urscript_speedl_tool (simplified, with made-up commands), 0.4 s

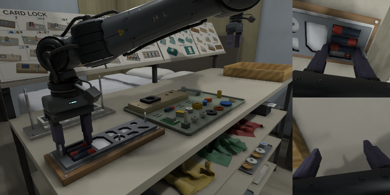R 494 49 1113, 0 100 0, -73 0 -69, 94. L -179 230 402, 0 100 0, -72 0 -69, 56. Base. Camera 271, -1 29 96, 100 3 0

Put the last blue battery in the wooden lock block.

right: speedl(in_tool([0.000, 0.000, 0.000, 0.00, 0.00, 0.00]), a=5)
right: rq_move(0)
left: speedl(in_tool([0.000, 0.000, -0.094, 0.00, 0.00, 0.00]), a=5)
left: rq_move(103)
set_base([0.000, 0.000, 0.000])
